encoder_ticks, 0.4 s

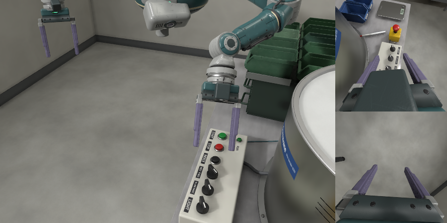R joints 45 80 -39 126 -95 89 4, 292 -284 954, 17 8 -98, 62 -78 4, 80. L joints 79 52 -96 90 -135 53 -105, 512 280 903, 64 10 -76, 27 -96 10, 70. Torso joints 548. Camera 993 338 1333, -77 -27 -58, -34 94 0
2565,2959,1601,3482,970,3061,2088,80,2947,2639,960,3073,517,2650,848,70,548

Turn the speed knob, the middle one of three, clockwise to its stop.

2566,2959,1601,3483,969,3061,2089,80,2953,2646,962,3088,522,2661,848,80,548
